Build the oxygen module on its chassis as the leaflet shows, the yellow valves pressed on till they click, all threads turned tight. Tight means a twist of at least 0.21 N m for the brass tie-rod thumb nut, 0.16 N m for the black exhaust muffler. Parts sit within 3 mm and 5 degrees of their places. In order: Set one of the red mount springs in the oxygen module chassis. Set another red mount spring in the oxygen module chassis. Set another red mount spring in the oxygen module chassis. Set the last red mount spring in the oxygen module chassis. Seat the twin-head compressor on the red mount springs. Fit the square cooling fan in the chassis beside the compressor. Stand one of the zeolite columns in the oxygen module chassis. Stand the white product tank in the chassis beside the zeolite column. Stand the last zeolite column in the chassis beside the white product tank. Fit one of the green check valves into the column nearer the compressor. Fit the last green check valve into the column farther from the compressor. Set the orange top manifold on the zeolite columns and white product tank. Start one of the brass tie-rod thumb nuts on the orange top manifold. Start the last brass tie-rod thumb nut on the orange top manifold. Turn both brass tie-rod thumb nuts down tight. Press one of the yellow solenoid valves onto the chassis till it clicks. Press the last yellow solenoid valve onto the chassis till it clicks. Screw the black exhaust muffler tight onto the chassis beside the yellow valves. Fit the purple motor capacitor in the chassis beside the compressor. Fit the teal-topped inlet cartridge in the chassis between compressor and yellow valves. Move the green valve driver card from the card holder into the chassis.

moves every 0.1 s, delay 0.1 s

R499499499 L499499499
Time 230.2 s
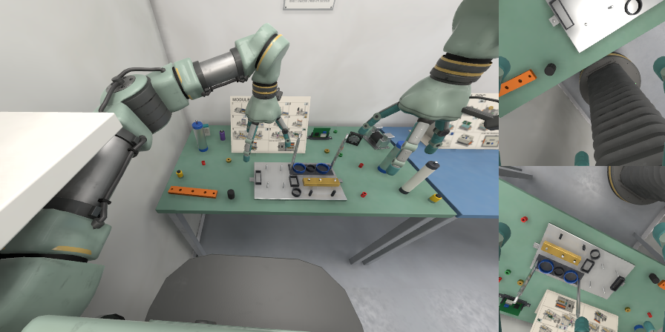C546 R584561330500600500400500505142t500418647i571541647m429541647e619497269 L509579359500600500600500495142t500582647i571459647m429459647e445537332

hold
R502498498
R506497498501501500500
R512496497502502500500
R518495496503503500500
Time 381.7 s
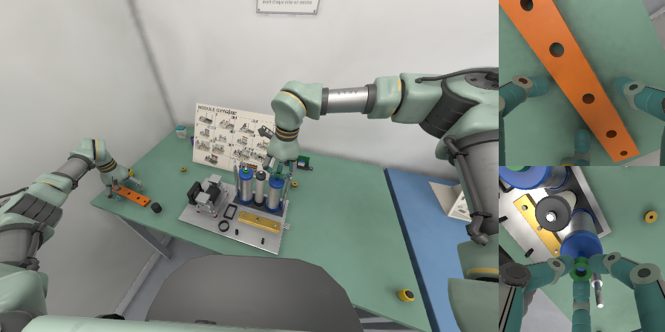C546 R524602347500600500598500520016t500483646i514507646m486507646e588530318 L366653365500600499459500409063t500539646i535480646m466481646e379584296

R501510499 L501504498t500489500i490506500m510505500
R501512498 Lt500497499i496502499m504502499
R501512498 Lt500494498i493504498m507504498
R501509498 Lt500490496i489507495m512508495
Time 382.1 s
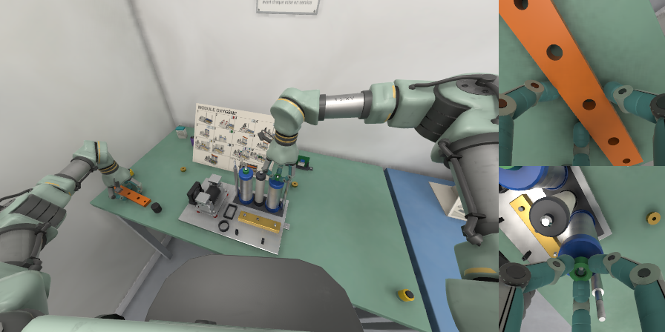C546 R524606347500600500598500520016t500483646i514507646m486507646e587533319 L366654365500600499459500409048t500532646i527483646m473483646e380584296

R501505499
Lt500488497i491508497m509509497
L501498499i494508498m507509497
Lm506509497
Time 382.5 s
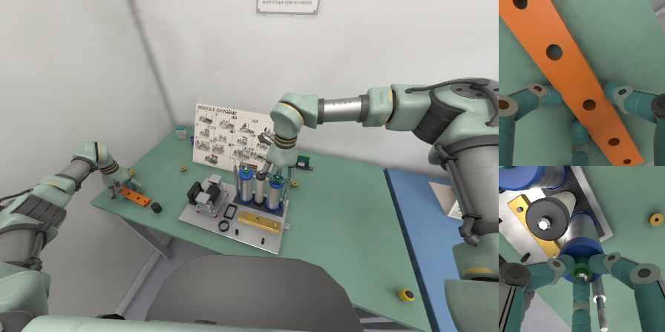C546 R524608347500600500598500520016t500483646i514508646m486507646e587534319 L366654365500600499459500409042t500532646i523484645m477485645e380584296

Li495509498
hold
Li495509497m505510497
hold
hold
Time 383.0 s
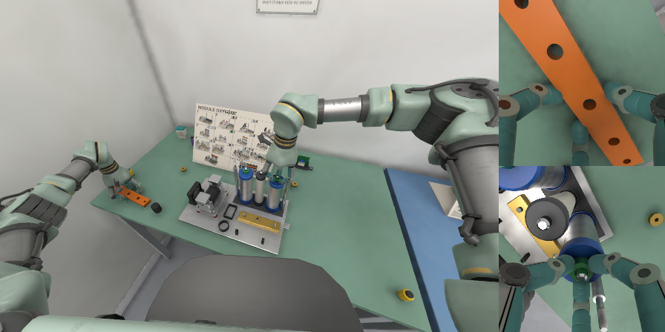C546 R524608347500600500598500520016t500483646i514508646m486507646e587534319 L366654365500600499459500409042t500532646i523485645m477485645e380584296

Rt500506497i495496497m505496497 L501498498i496509497m505510497
Rt500501500i499500500m501500500 L501495498501501500500i492506496m509507496
R501499499t500499500i501501500m499501500 L502486498501503500500
R501497498t500497500i502501500m498501500 L504475498500507500500
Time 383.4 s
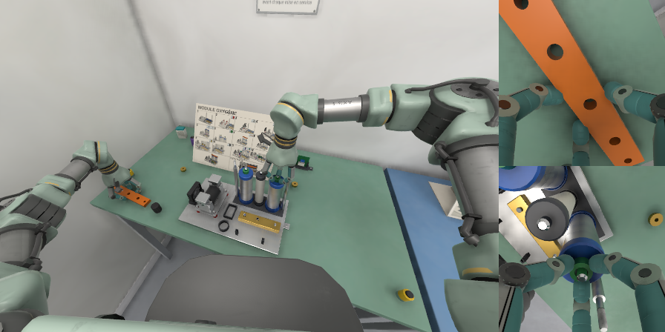C546 R524608347500600500598500520019t500482646i515509646m485509646e588534319 L366653365500600500457500410041t500532647i521485644m478485645e379584295

R501486498t500496500i503501500m497501500 L511463498500514500500
R501474501500501500500t500501500i500499500m500499500 L521455497500522500500
R497471516501505501500t500493500i507504500m492504500 L533453494500527500500
R494479533500509501500t500491500i508505500m491505500 L543455493500530500500
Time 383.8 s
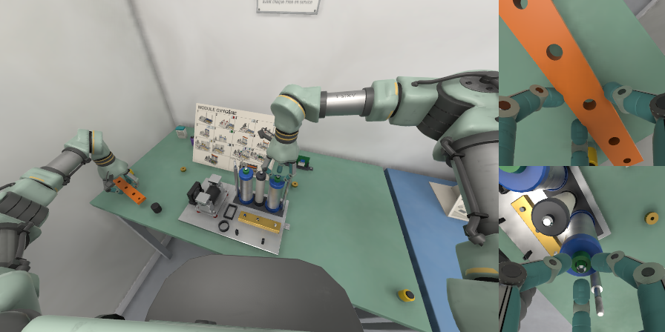C546 R524601349500600500598500518025t500479646i518510646m482509646e587530318 L373638364500600500437500423040t500532647i521485644m479485645e374577293

R499499545500511500500i508505500m492505500 L550462493500531500500
R509517548500512500500t500496500 L554467493500531500500
R526530541500513500500 L556471493499530500500
R540533532501513500500 L558471492499530500500
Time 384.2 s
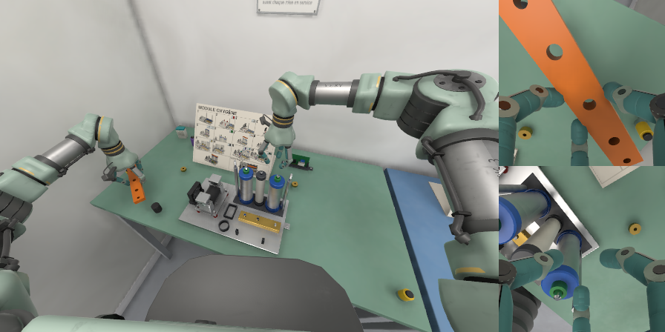C546 R526605366500600500600500503042t500471646i526514646m475514646e581534321 L392626362499600500411499454040t500532647i521485644m479485645e374571293

R550534521501513500500 L558471492500531500500
R551535515501512500500 L559471491500531500500
R546541511501512500500 L557471491500531500500
R539547509501512500500 L557472492499530500500
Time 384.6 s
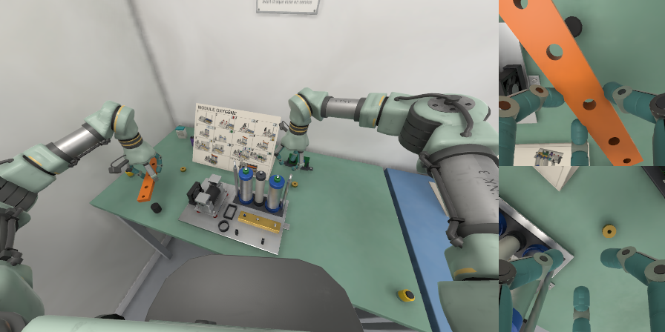C546 R543619374500600500599500487043t500471646i526515646m474514646e588543320 L413616359499600500400499492040t500532647i521485644m479485645e376567300

R529553507500512500500 L556473493499530500500
R521554505500512500500 L557473493500531500500
R512548502500510500500 L557472493500531500500
R506538500501508500500 L557472492500531500500
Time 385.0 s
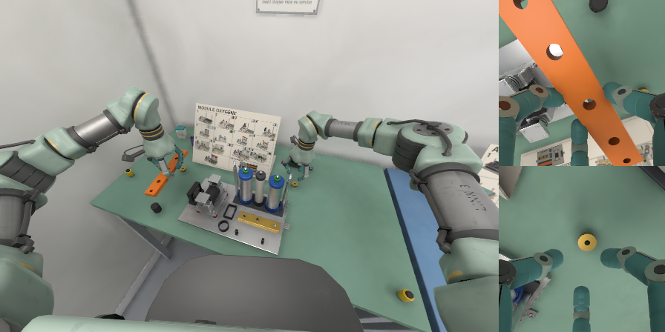C546 R552639376500600499596500472043t500471646i526515646m474514646e590557320 L434606357498600500405498532040t500532647i521485644m479485645e385561309

R502522499 L557472491500530500500
R501508498501502500500 L557472491500530500500
R500500498 L557472492500530500500
L556472492500531500500
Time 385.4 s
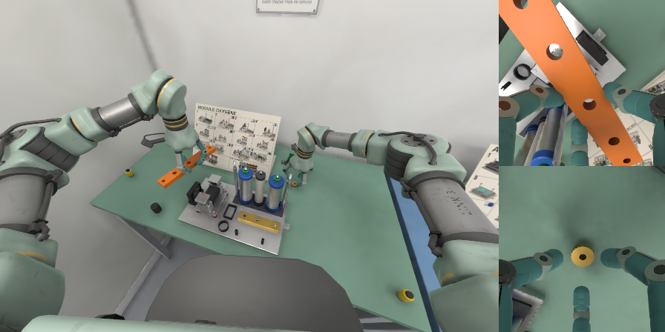C546 R553645376500600500595501468043t500471646i526515646m474514646e589561320 L456596354498600501425498566040t500532647i521485644m479485645e397553319

L556472493500531500500
L557472492500531500500
L557472492500530500500
L557473492500530500500
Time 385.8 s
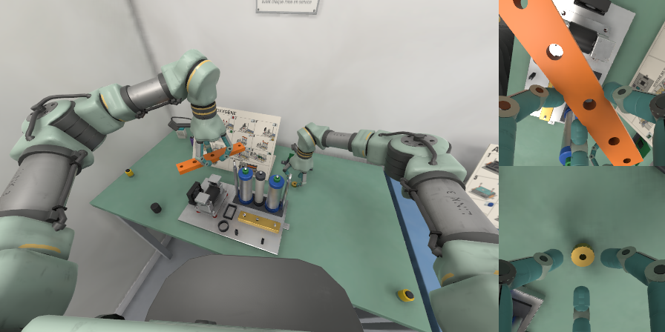C546 R552645376500600500595501468043t500471646i526515646m474514646e589561320 L477586351498600501457498590040t500532647i521485644m479485645e414543327

L557475492500530500500e553480513
L557480491500531500500
L556494492500531500500
L551510493500530500500
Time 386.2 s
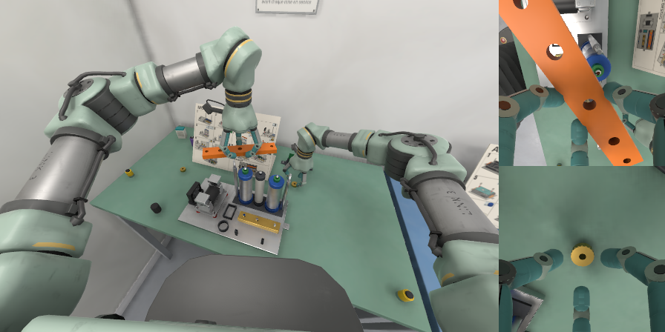C546 R552645376499600500595501468043t500471646i526515646m474514646e589561320 L498579349498600502496498600040t500532647i521485644m479485645e433536331

L537526494500527499500
L522534496500523499500
L508532498500517499500
L502526499500511500500
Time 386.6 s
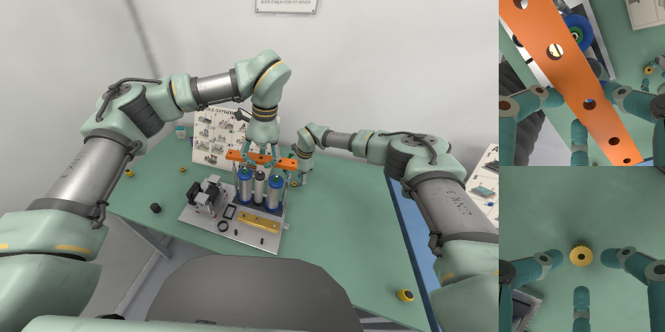C546 R552645376499600500595501468043t500471646i526515646m474514646e588561320 L509591348499600501527499596040t500532647i521485644m479485645e441542332

L499514499501506500500
L499505498
hold
hold
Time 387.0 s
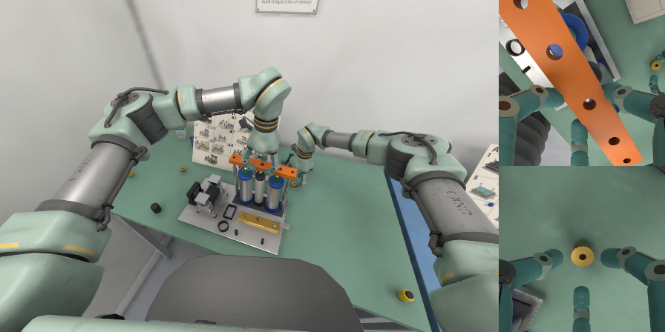C546 R552645376499600500595501468043t500471646i526515646m474514646e589561320 L509595348499600502532498595040t500532647i521485644m479485645e442545332

hold
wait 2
L498499499
R498498498 L496499498
hold
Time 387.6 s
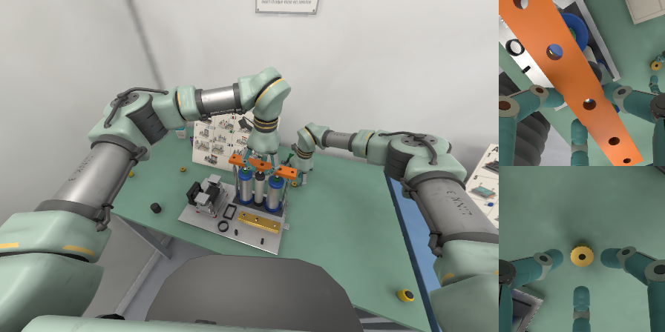C546 R552645376499600500595501468043t500471646i526515646m474514646e588561320 L509595348499600502532498595040t500532647i521485644m479485645e441545332

hold
hold
R499504498 L500499502501500498500
R500510499500500499500 L501500504503500496500
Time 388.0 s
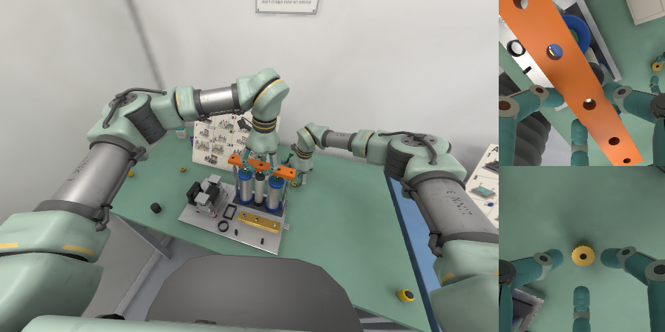C546 R552645376499600500595501468043t500471646i526515646m474514646e588561320 L508595348499600502532498595040t500532647i521485644m479485645e440545332

R500516499 L500501503
R500517499t500503500i497499500m503499500 L499501500
R500516498500500500500t500504500i496498500m504498500 L499503499
R500511498t500504500 L499504499
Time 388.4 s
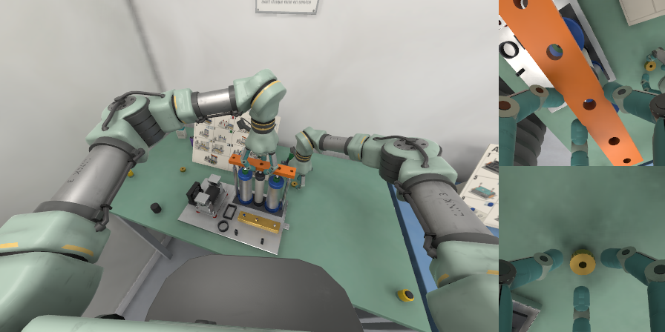C546 R552651376500600500595500468040t500472646i525514646m476514646e586565320 L509596349502600505532495595040t500532647i521485644m479485645e439547332

R500505498t500504500i496498500m504498500 L499504498
Rt500504500i496498500m504498500 L499502498
Rt500504500i496498500m504498500
Rt500504500i496498500m504498500 L499499499
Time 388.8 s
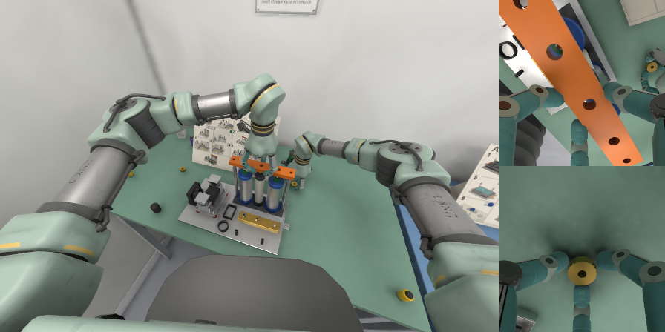C546 R552654376500600500595500468030t500477646i520512646m480511646e586566320 L509598349502600505532495595040t500532647i521485644m479485645e439548333

Rt500504500i496498500m504498500
Rt500504500i496498500m504498500
Rt500501499i498498499m502499499
Rt500505497i493495496m507496496
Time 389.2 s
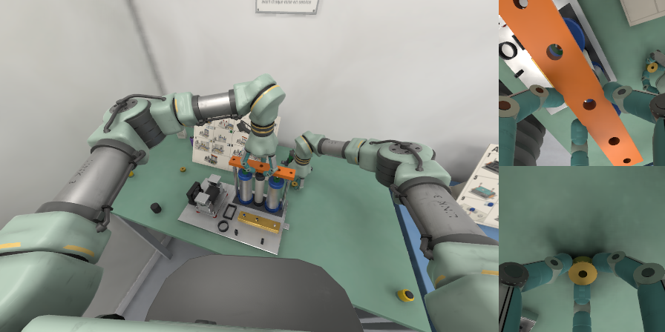C546 R552654376500600500595500468024t500480647i518511647m483510647e586566320 L509598349502600505532495595040t500532647i521485644m479485645e439548333

Rt500509495i488493493m512493493
Rt500510496i487493493m513493493 L499499499
L499502498
L499505498
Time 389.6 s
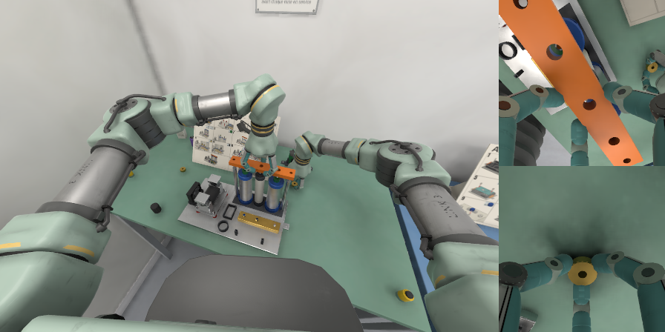C546 R552654376500600500595500468021t500481646i516510646m484509646e586566320 L509598349502600505532495595040t500532647i521485644m479485645e439548333

L499507498
L499507499
hold
hold
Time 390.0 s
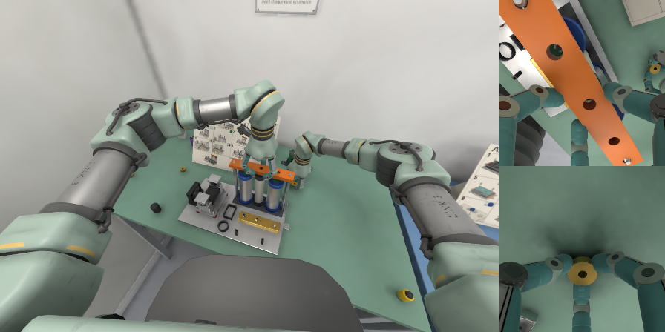C546 R552654376500600500595500468021t500481646i516510646m484509646e586566320 L509601349502600505532495595040t500532647i521485644m479485645e439550333

hold
L500502498
L499505498
L499507499
L499505499
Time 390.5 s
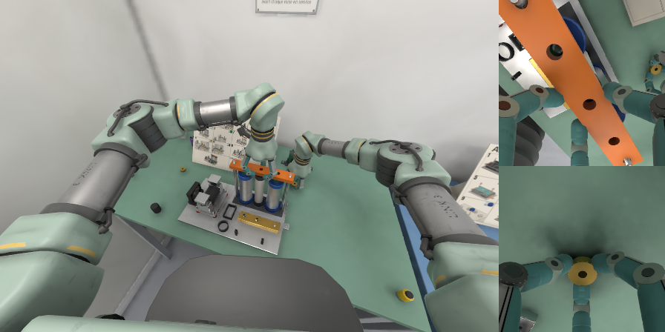C546 R552654376500600500595500468021t500481646i516510646m484509646e586566320 L509603349502600505532495595040t500532647i521485644m479485645e439552333

L499504499
L499502499
L499501499
hold
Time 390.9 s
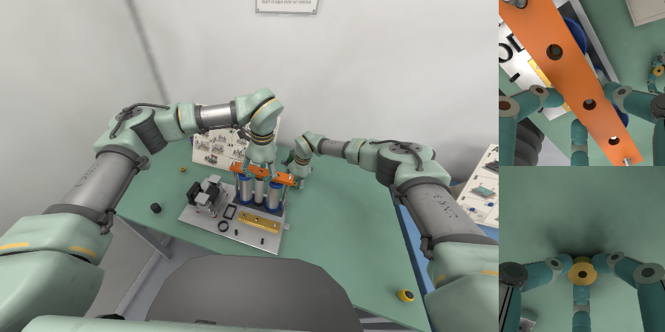C546 R552654376500600500595500468021t500481646i516510646m484509646e586566320 L509605349502600505532495595039t500532647i520485644m479485645e439553333

hold
R499487499500498500500t500512494i484490491m516492491 Lt500490497i496506499m505506498
R499474499500494500500t500513494i483489490m517492491 Lt500498499i504501501m497501500
R500459499500489500500 Lt500507500i513496503m488496502
R500452498500484500500m517492491 L499497498t500510500i516494502m485495502
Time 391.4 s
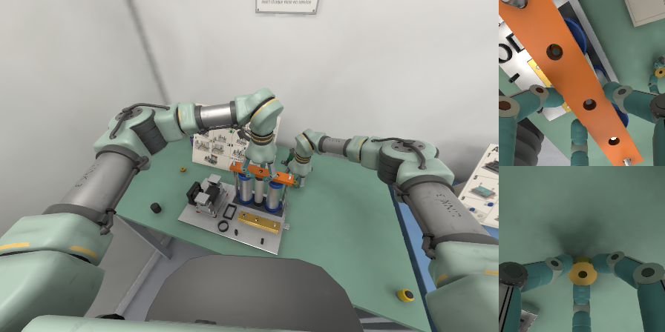C546 R552648376500600500596500472021t500482646i517510646m484509645e588561320 L509605349502600505532495595042t500533647i522484644m478484645e439553333

R499446498500481500500 L500488498t500510500i515494502m485494502
R499444498500480500500 L499474498500499500500t500496500i497502500m502502500
R499443498500480500500 L495460499500496500500t500490500i494504500m504503500e499477499
R498444496500480500500 L487454500500492500500t500498500i498501500m502501500e494474498
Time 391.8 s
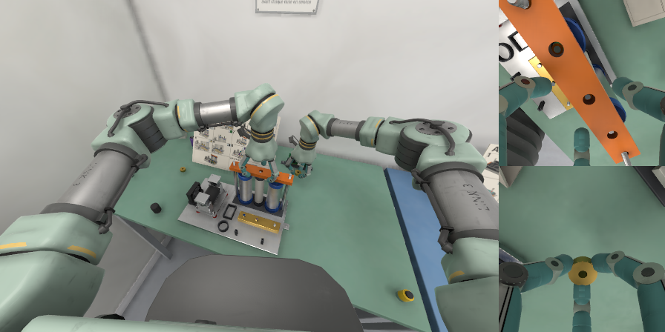C546 R552629376500600500600500496021t500482646i517509646m485509645e591548319 L509599349502600505531495595060t500538647i533481647m467481647e439547332

R495445492500480500500 L470463502500488500500t500495499i493504498m508504498e477481496
R491447488499480500500 L453479503499486500500t500496500i497502500m503502500e462491494
R486450481499479499500 L442498504499484500500i496502500m504502500e453503492
R481454475500479499500 L439510505499484500500t500498500i497502500m503502500e449511489
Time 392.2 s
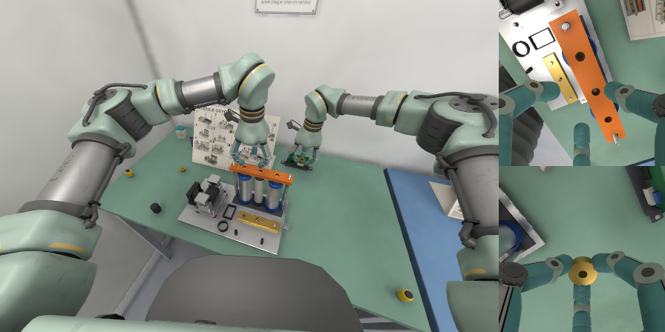C546 R550609373500600500597500522021t500482646i517509646m485509645e592535317 L496588351502600505516495599047t500531646i527484646m472484646e426543331

R477461468500480500500 L439518505499484500500t500492497i488507496m512507496e451516487
R475468463500480500500 L441520504499484501500t500497499i497502499m503502499e454518485
R473475459499480500500 L443520504499484501500t500502501i503498501m497499501
R472480457499480500500 L443521504499484501500t500504502
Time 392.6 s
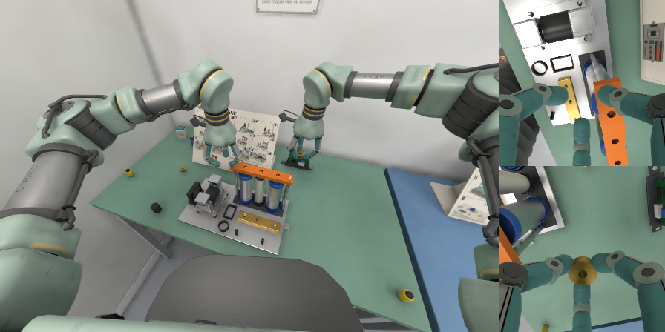C546 R542594362500600501588500548021t500482646i517509646m485509645e594525313 L475594353501600504495496600034t500526645i521488645m479488645e408549325

R471483456499480500500 L442520505499483500500
R470485456500480500500 L442521505499483500500m499499501
R471486457500481500500 L442521505500484500500
R474487461500483500500 L443521505500484500500
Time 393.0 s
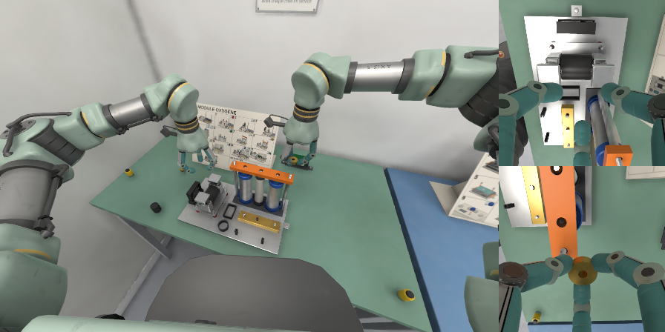C546 R531588346500600500572499569021t500482646i517509646m485509645e592519312 L453602355500600502473498596044t500530647i526485646m474485647e392554315

R484491474499488500500 L443520505500484500500
L443520504499484500500
Rt500513494i482490490 L444520505499484500500
L445521505499484500500
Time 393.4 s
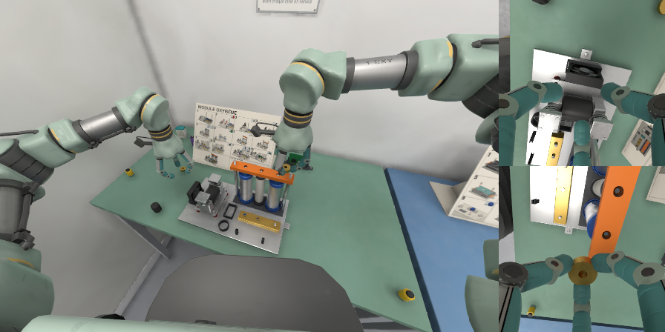C546 R526586338501600500562500578021t500482646i517509646m485509645e591517312 L431610358500600501454499589044t500530647i526485646m474485647e381558306

L445523505499483501500
L445525504500483501500
L449530503500484500500
L455536503500484500500
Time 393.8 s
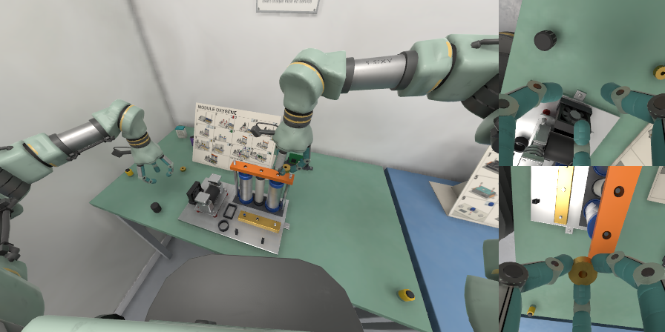C546 R526586338500600500562500578021t500482646i517510646m485509645e591517312 L410620360500600500436500577044t500530647i526485646m474485647e374562297

L467541502500485500500
L478542501500487500500
L490528500500491500500
L497512499
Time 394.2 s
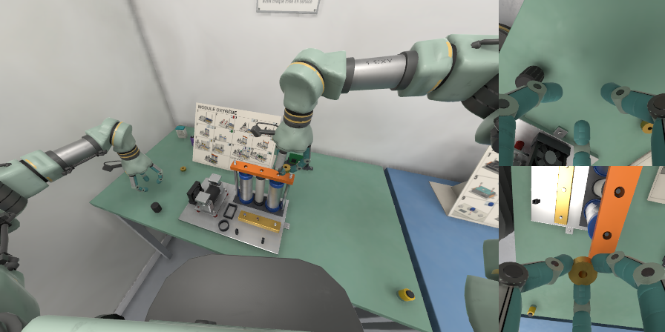C546 R526586338500600500562500578021t500482646i517510646m485509645e591517312 L398635361501600499423501564044t500530647i526485646m474485647e374569295

hold
hold
hold
L501498499
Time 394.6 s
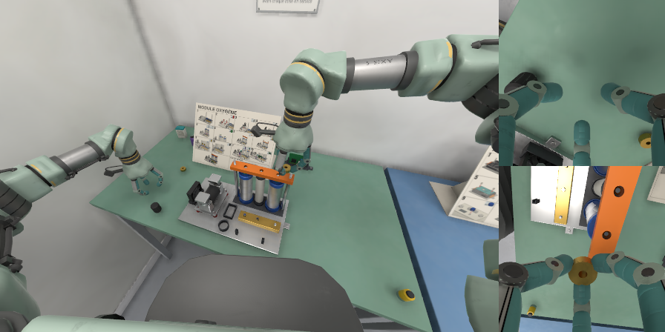C546 R526586338500600500562500578021t500482646i517510646m485509645e591517312 L397637361501600500421501562044t500530647i526485646m474485647e373570295

hold
L502498500
R502499499 L504498499
hold
Ri481490489m516493492
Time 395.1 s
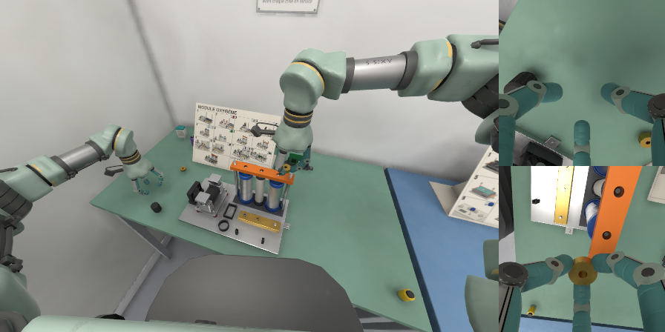C546 R526586338500600500562500578021t500482646i517510646m485509645e591517312 L398637361501600500422501562044t500530647i526485646m474485647e374570295

L501498499
hold
hold
B501502497
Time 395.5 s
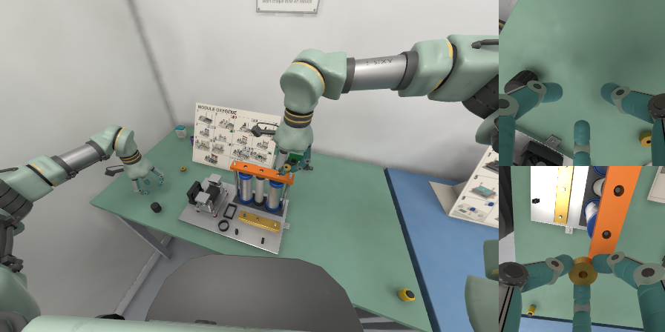C546 R526586338500600500562500578021t500482645i516510646m484509646e591517312 L398637361501600500422501562044t500530647i526485646m474485647e374570295

B505509485
B511520468
B517530452
R496500503500500500500 B520536442
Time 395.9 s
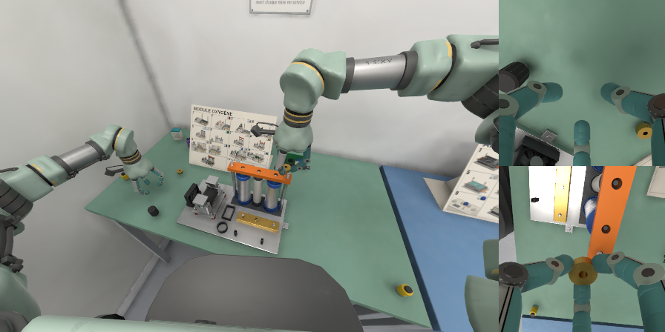C546 R526586339500600500562500578021t500482645i516510646m484509646e589518313 L397636362500600500421500562044t500530647i526485646m474485647e371570301

R495500502 B522537439
B520535444
B516528455
B510517471
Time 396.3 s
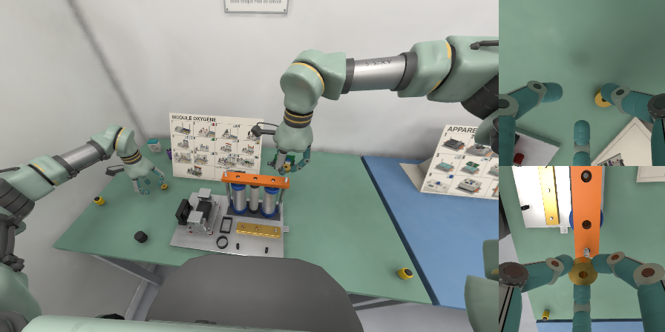C546 R527586338501600500562500578021t500482645i516510646m484509646e593518310 L399638361501600499422501562044t500530647i526485646m474485647e375569297

hold
hold
hold
hold
